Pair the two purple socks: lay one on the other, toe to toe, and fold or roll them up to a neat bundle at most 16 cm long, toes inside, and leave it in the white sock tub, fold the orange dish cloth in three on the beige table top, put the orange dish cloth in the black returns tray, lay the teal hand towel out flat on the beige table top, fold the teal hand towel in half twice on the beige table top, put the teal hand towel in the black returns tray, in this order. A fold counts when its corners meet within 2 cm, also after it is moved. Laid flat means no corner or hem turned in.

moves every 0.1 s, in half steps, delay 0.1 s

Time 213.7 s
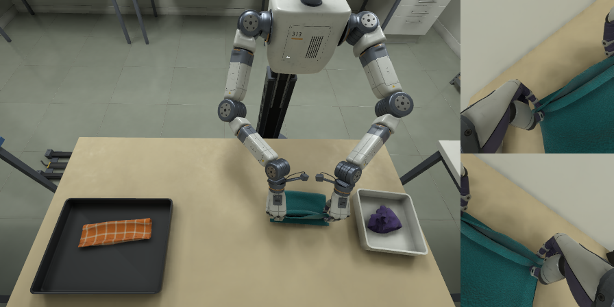C557 R553731334509600500496500400005t515532624i516562625m506543570r490541563l478539557e504680429 L603731332491600500504500600000t516464623i516442624m507457566r490458558l479460553e660657416

Rm500500502r500500502 Li499494501m500500502r500500502
Rm500500502r500500502l501500501 Lt500503500i500497500m500500502r500500502
Ri500501500m500500502r500499501 Lm500500502
Rt500497500i500503500 Lt500503500i500498500m500500502r500500502
Lt500503500m500500502r500500502
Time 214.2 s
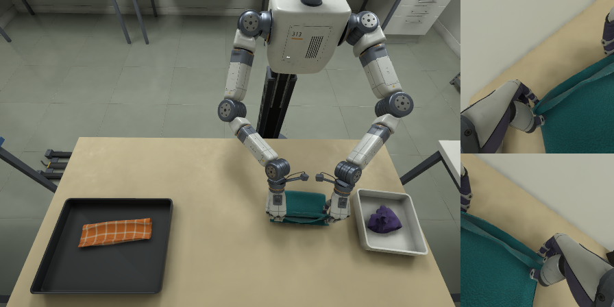C557 R553732334509600500496500400010t515529624i515564625m506543573r490541566l479539559e504680429 L603731332491600500504500600010t515471624i515435625m506457572r490459564l479461559e660657416

Rt500498500 Lm500500502
hold
R496490495t501499500i500502500 L502490495t500501500i500498500e502488495
R491472486t500499500 L507472485t500501500
R488454485498500501500t500497500i500503500 L511454483t500503500i500497500
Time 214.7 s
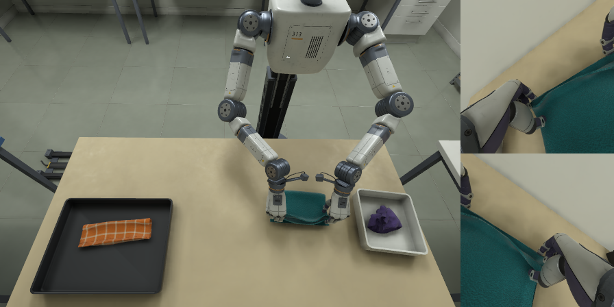C557 R553731334509600500496500400014t515526624i515567625m506543574r490540566l479539559e504679428 L603731332491600500504500600014t515474624i515433625m506457574r490459566l479461559e661656416

R488446496496500501500t500497500e477484493 L512446492496500501500
R492458526494502500500t500496500i500503500 L507456521492502501500t500504500i499497500
R503480563489504500500 L499480558488504502500
R511500592485504499500t500497500i500503500 L492500586486504503500t501503500i500497500
R513504599485504499500 L491504594484504503500t500502500e558520543
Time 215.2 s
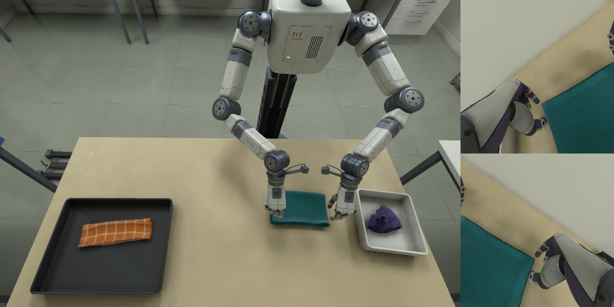C557 R551721338508599495494495400020t515522624i515571625m506543574r490540566l479539559e497680431 L605721335490599495506505600021t515478624i515429625m506457574r490459566l479461559e669653418

R511506592487502498500t500498500i499503500 L490506588486504503500t500503500i500497500
R510506577487502500500t500498500 L492506573488504502500t500502500
R506506555492502501500i500501500 L494506551492502501500
L497502522
R501502504
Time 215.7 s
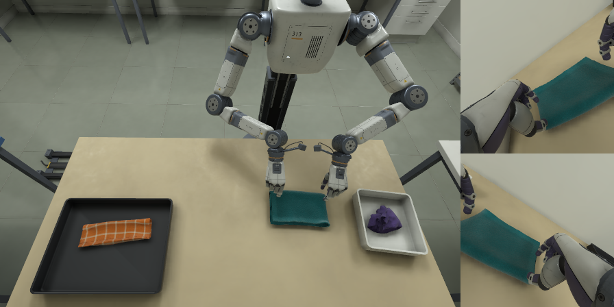C557 R554722359509598482491483402025t515519624i515575625m506543574r490540566l479539559e490689447 L602722355488598483508518598025t515481624i515425626m506457574r490459566l479461559e680658428

L499502498
hold
R497500486504500501500 L500502489506500500500
R493504462511500500500 L503504465512500498500
R488508434520498502500e520470442 L505508437519498493500
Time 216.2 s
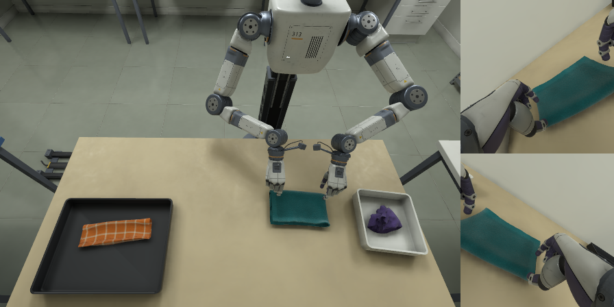C557 R554722359508598483491484402025t515519624i515575625m506543574r490540566l479539559e490689447 L602722355488598485508516598025t515481624i515425626m506457574r490459566l479461559e680658428

R485512414529498503500e532456423 L506510415527498493500
R484512410529498503500 L506510413527498493500
R485514421524498502500 L505510424523498494500
R488520443518498502500 L505518447518498496500e434488464
R493528467511500502500 L503526467509500497500
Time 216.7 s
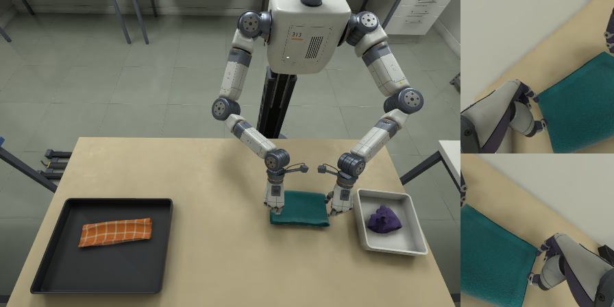C557 R550725339507600505493505400025t515519624i515575625m506543574r490540566l479539559e499679429 L604725336494600506507495600025t515481624i515425626m506457574r490459566l479461559e665653416

R497536486 L502536487504500499500
R499538496 L501540497
R500532500 L500530500
L500516500
R501492502 L500492500
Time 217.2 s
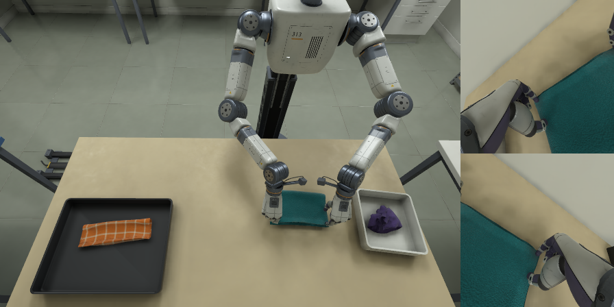C557 R549734335506599510493510401025t515519624i515574625m506543574r490540566l479539559e505677426 L604733332495599511507490599025t515481624i515425625m506457574r490459566l479461559e657655413

R499468503 L500468500
R502456512496500499500 L500454513496500499500
R506454536489500498500 L497456535490500501500
R510466566480502498500 L496468563480502505500
R515476590471502497500e440544572 L494478587473502507500
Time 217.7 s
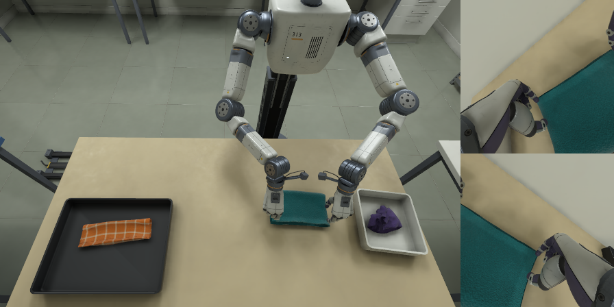C557 R550725340506600504493505400025t515519624i515575625m506543574r490540566l479539559e498681432 L604725336494600505507495600025t515481624i515425625m506457574r490459566l479461559e667652417

R519486597471502495500e445542579 L493488596471502508500
R518490589473502497500 L494492585474502509500
R512494559482500498500 L494496557481502507500
R505500528491500499500 L498500524
R501502504
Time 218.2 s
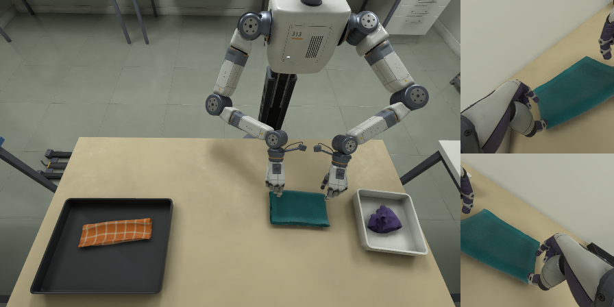C557 R554722359509598483491483402025t515519624i515575625m506543574r490540566l479539559e489688446 L603722355488598484508517598025t515481624i515425625m506457574r490459566l479461559e680658427

L499502498
hold
R501512502 L501510502e499498496
R501532504501500502500 L503532503
R501548504 L503548503499500498500
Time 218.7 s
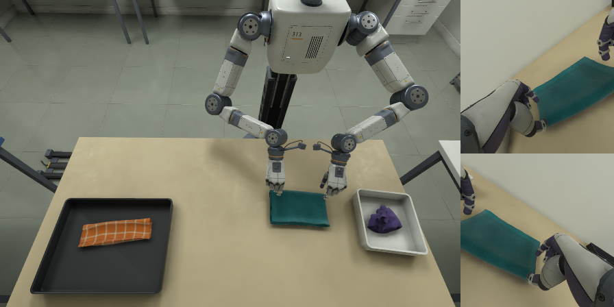C557 R554724359509598482491482402025t515519624i515575625m506543574r490540566l479539559e489690448 L602723356488598484508517598025t515481624i515425625m506457574r490459566l479461559e680658428

R501552502501500502500 L503552503
R501548502 L503548501499500498500
R499540503 L501540502
R499530503 L501530502
R500516500 L500516500
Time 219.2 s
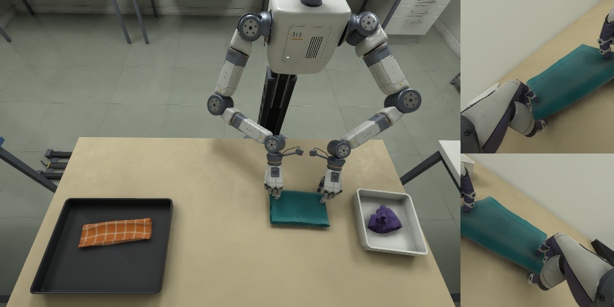C557 R554735360507598482492483402025t515519624i515575625m506543574r490540566l479539559e491692450 L603735356489598483509518598025t515481624i515425625m506457574r490459566l479461559e678664429

R499510498496500501500t500503500i500498500e498498501 L502508499497500499500t500497500i500504500
R499508496492500501500t501508499i501492499m500500499r500500499l500500499 L501508497492500501500t501491499i501509499m500500498r500500498l500499499
R498508494488500502500t501513498i501487498m500500497r500500497l500500497 L501508496487498500500t501487498i502514498m500500497r500500497l501500497
R499506496486500503500t501516497i502484497m500500497 L501506496485498501500t501484497i502517496m500500497l501499497e500514511
R499504498484500501500t500511498m500500497r500500497l501500497 L501504497485500501500t501487497i502516496m500500497r500500497
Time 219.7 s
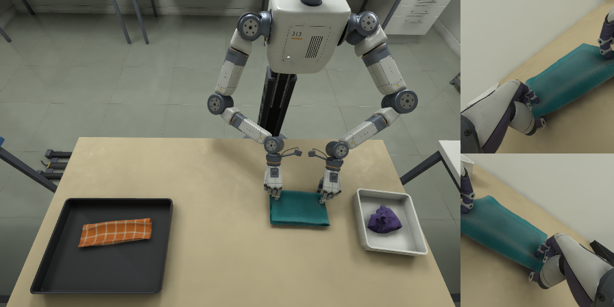C557 R554736359507597476492476403016t516526623i516570625m506543573r490540564l479539558e491692452 L603736355489597477508524597015t516473623i516430625m506457572r490459564l479461558e677667431

R500504500484500501500t501510498i502487497m500500497r500500497 L500504500484500501500t500490498i501513497m500500497r500500497l500500498
R499504498484500501500t500508498i501489497m500500497l501501498 L499504498484500501500t500492498i501511497m500500497l500500498
R501506497484500501500t501508498i501489497m500500497r500500497l500500498 L501504497484500501500i501511497m500500497r499500497l500500498
R499504496482500502500t500507498i501489497m500500497l500500498 L501504497482500502500t500492498i501511497m500500497l500499498
R499504498482500502500t500508498i501489497m500500497r500501497l500500498 L501506497482500502500i501511497m500500497r500499497l500499498
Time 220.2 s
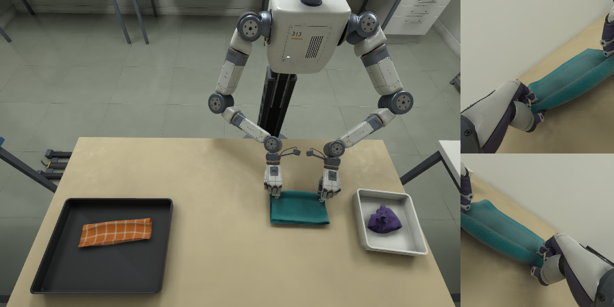C557 R554736358505591460492460409000t516537622i517561624m507543567r490540560l479540554e492695457 L603736354488592462508539592001t516463621i516439624m506457567r490459559l479460554e677672436

R499506498482502502500i501488497m500500497l500501498 L501504496481500500500t500492498i501512496m500500497l500499498
R499506496482502502500t500509498i501488496m500501498 L501504496481500500500t500491498i502513496m500499498r500499498l500499498
R499506496481500500500i502487496r499501499l500501499 L501506497480500503500m500499498
R499506496481500500500t501510497i502486495m500501499l500501499 L501504497480500503500m500499499r499499499
R499506496482500502500m500501499r500501499 L501504496481500500500t501491497i503515495
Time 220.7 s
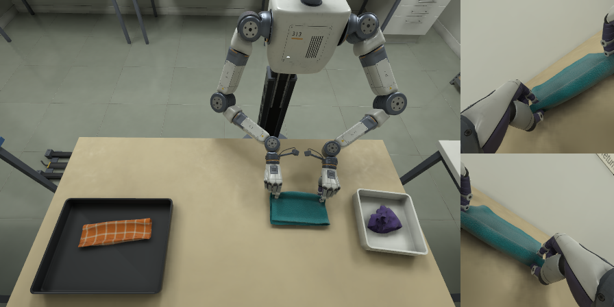C557 R554736357504584447493447416000t515538622i516561624m507544564r490541557l479541552e494698461 L603736353487584448507553584000t516462622i515439624m507456563r490458557l478459551e676677440

R499504496480500503500r500501499 L501504496481500500500r500499499e490516508
R499504496484500501500r500502499 L501504496484500501500
hold
hold
hold
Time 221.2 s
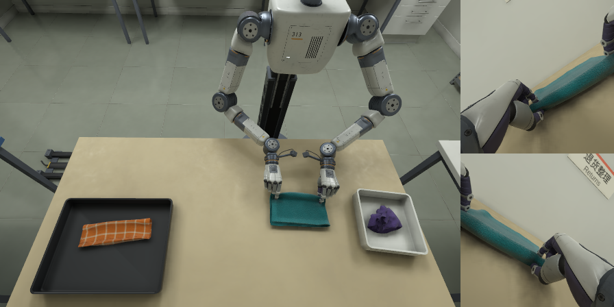C557 R554736356503576435494436424000t515539622i516561625m507545563r490543556l478542551e496699464 L603736352486576437507564576000t516461622i517438625m507455563r490457556l478459551e675680442

hold
hold
R497482484 L499482485
R496462470502500499500e493488473 L498460469503500501500
R496448459504500499500e491482463 L496446459504500501500
R498444458504500501500e492482460 L496444459
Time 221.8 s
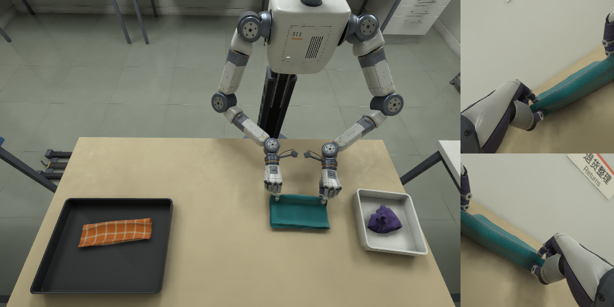C557 R553731352503577436493437423000t516539622i516561625m507545563r490543556l478542551e495698461 L603731348485577438507563577000t516461622i517439625m507455563r490457556l478459551e675678441

R497436461e493482462 L497438461502500499500
R496432465502500499500e491480463 L498432465502500499500
R498420469e489476463 L497418467
R498408471e488474460 L498408471
R497402473 L497402473
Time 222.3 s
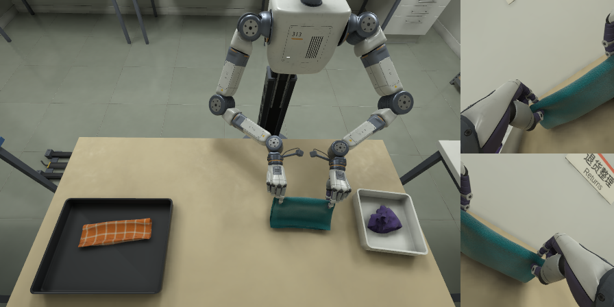C557 R553713343503578438493438422000t516538622i516561625m507545563r490543556l478542551e493693451 L602713339486578439507562578000t516461622i517439625m507455563r490457556l478459551e677670433

R497400473 L498402475e512450473
R498410477 L498412477e508452474
R498428482 L498428482e505460479
R499460490 L499460490e502480489
hold
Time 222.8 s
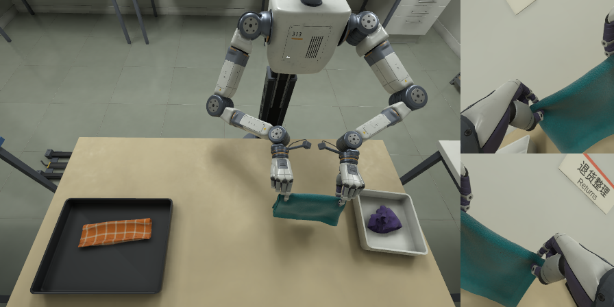C557 R552691337503578438493438422000t516538622i516561625m507545563r490543556l478542551e491686442 L601691333486578439507562578000t516461622i517439625m507455563r490457556l478459551e679658427

R500498500500500500500
R500500500
hold
hold
hold
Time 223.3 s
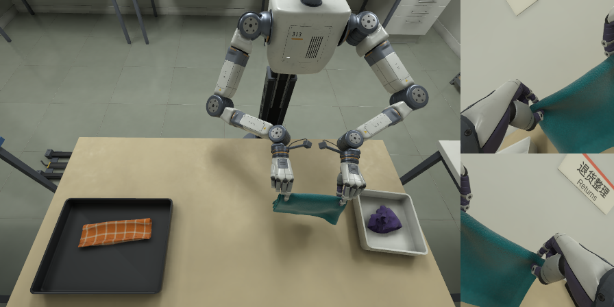C557 R552690337503579438493438421000t516538622i516561625m507545563r490543556l478542551e491685441 L601690333486578439507562578000t516461622i517439625m507455563r490457556l478459551e679657426

hold
hold
hold
hold
hold
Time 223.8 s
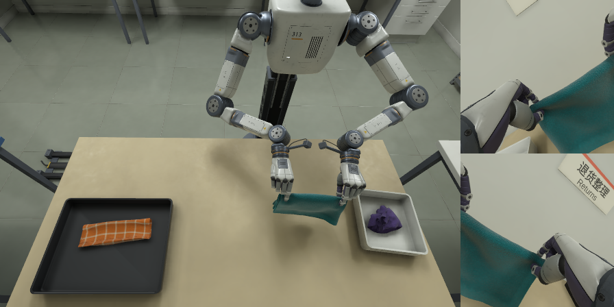C557 R552690337503578438493438422000t516538622i516561625m507545563r490543556l478542551e491685441 L601690333486578439507562578000t516461622i517439625m507455563r490457556l478459551e679657426

hold
hold
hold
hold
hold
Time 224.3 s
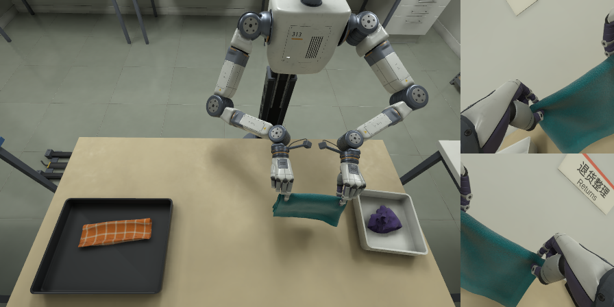C557 R552690337503579438493438421000t516538622i516561625m507545563r490543556l478542551e491685441 L601690333486578439507562578000t516461622i517439625m507455563r490457556l478459551e679657426

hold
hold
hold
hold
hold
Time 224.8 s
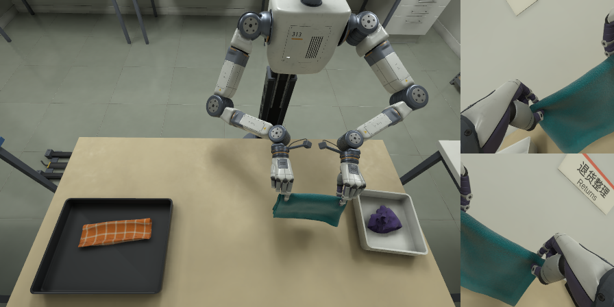C557 R552690337503578438493438422000t516538622i516561625m507545563r490543556l478542551e491685441 L601690333486578439507562578000t516461622i517439625m507455563r490457556l478459551e679657426

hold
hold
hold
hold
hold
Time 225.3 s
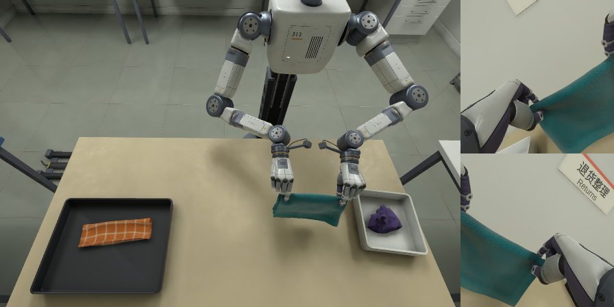C557 R552690337503578438493438422000t516538622i516561625m507545563r490543556l478542551e491685441 L601690333486578439507562578000t516461622i517439625m507455563r490457556l478459551e679657426

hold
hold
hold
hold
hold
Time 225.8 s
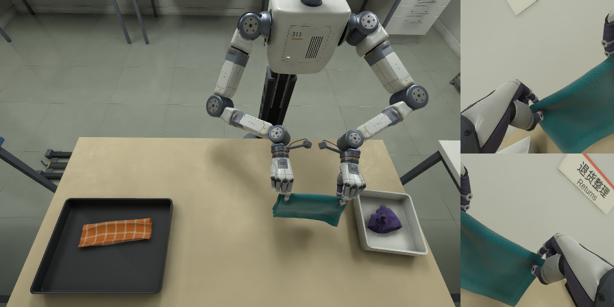C557 R552690337503578438493438422000t516538622i516561625m507545563r490543556l478542551e491685441 L601690333486578439507562578000t516461622i517439625m507455563r490457556l478459551e679657426

B500499500
B500495500
B500489500
B500483500
B500476500
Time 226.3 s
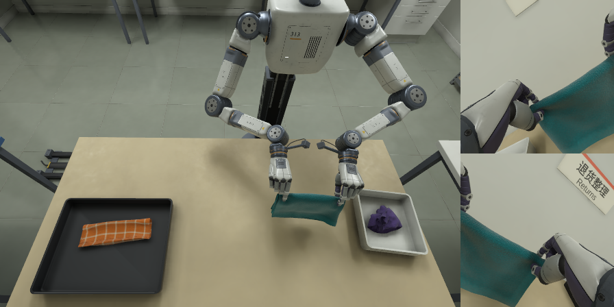C557 R549690337503579438493438421000t516538622i516561625m507545563r490543556l478542551e489685441 L599690333486578439507562578000t516461622i517439625m507455563r490457556l478459551e677657426

B500470500
B500464500
B500459500
B501453500
B501448500
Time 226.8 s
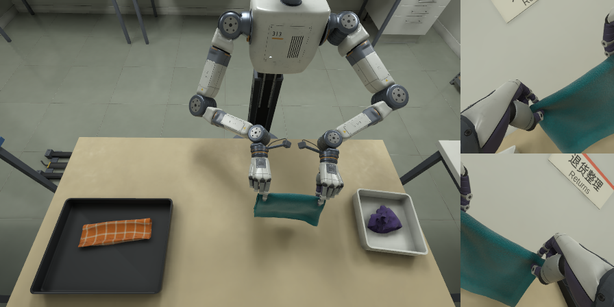C557 R528690337503578438493438422000t516538622i516561625m507545563r490543556l478542551e466685440 L577690333486578439507562578000t516461622i517439625m507455563r490457556l478459551e655657426

B500444500
B500439500
B500436500
B501434500
B501432500
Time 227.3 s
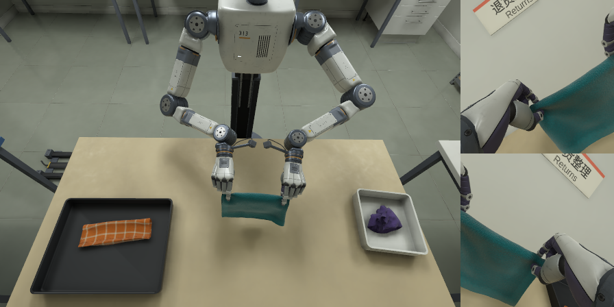C557 R493690337503578438493438422000t516538622i516561625m507545563r490543556l478542551e432685440 L543690333486578439507562578000t516461622i517439625m507455563r490457556l478459551e621657426

B500429500
B500428500
B501428500
B501429500
B500429500
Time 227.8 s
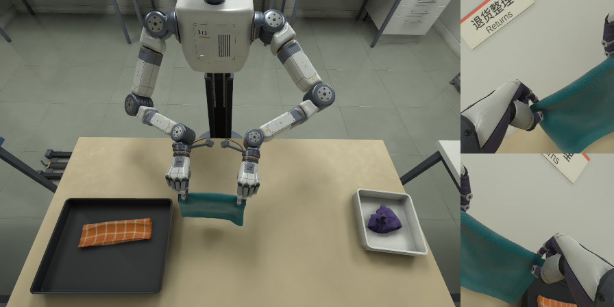C557 R458690337503578438493438422000t516538622i516561625m507545563r490543556l478542551e401685440 L507690333486578439507562578000t516461622i517439625m507455563r490457556l478459551e590657426

B500430500
B501431501
B501434501
B500438500
B500441500
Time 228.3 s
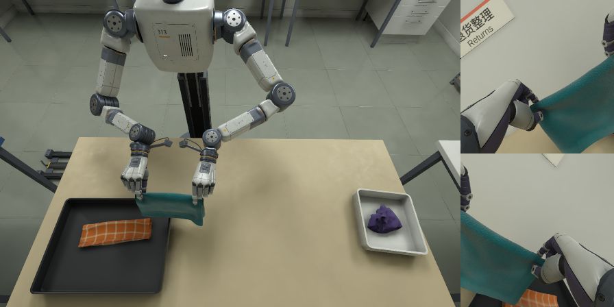C557 R420690336504579438493438421000t516538622i516561625m507545563r490543556l478542551e363685440 L470690332486578439507562578000t516461622i517439625m507455563r490457556l478459551e552657426

B500445500
B500449500
B501455500
B501460500
B500466500
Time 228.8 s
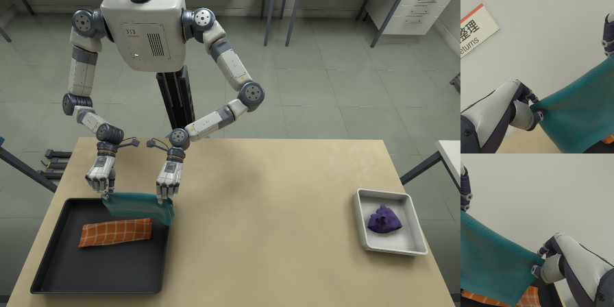C557 R392690336504578438493438422000t516538622i516561625m507545563r490543556l478542551e333685440 L441690332486578439507562578000t516461622i517439625m507455563r490457556l478459551e522657426

B500472500
B500478500
B500484500
B500491500
hold
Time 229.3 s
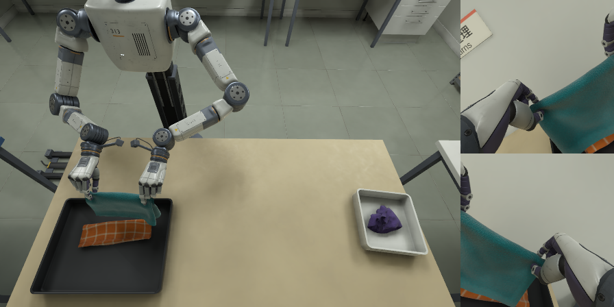C557 R379690336504578438493438422000t516538622i516561625m507545563r490543556l478542551e319685440 L428690332486578439507562578000t516461622i517439625m507455563r490457556l478459551e508657426

hold
hold
hold
hold
hold
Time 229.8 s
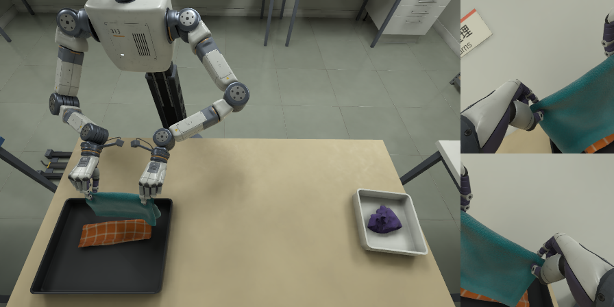C557 R380690336503578438493438421000t516538622i516561625m507545563r490543556l478542551e318685440 L429690332486578439507562578000t516461622i517439625m507455563r490457556l478459551e507657426

hold
hold
hold
hold
hold
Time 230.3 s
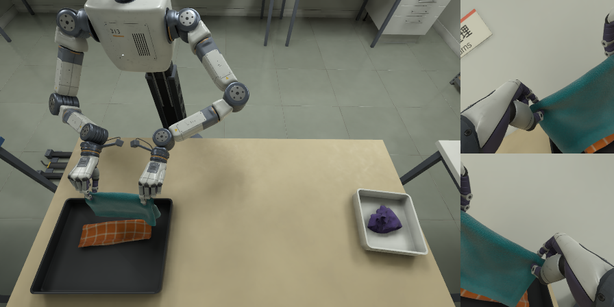C557 R380690336503578438493438421000t516538622i516561625m507545563r490543556l478542551e318685440 L429690332486578439507562578000t516461622i517439625m507455563r490457556l478459551e507657426

L500498500
R500498500e499506496 Le502504499
Re497514492 Le505510496
R500498500e498522488 Le505514496
Re498524488 Le507516495
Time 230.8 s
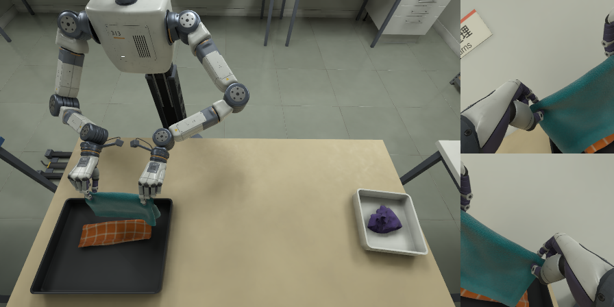C557 R380690336503579438493438421000t516538622i516561625m507545563r490543556l478542551e318687439 L429690332486578439507562578000t516461622i517439625m507455563r490457556l478459551e507658426

Re499526485 Le506518494
Re499526485 Le504518494
Re500524487 Le505518496
R500500500e499518490 Le503514497
Re499514492 L500502500e503512497
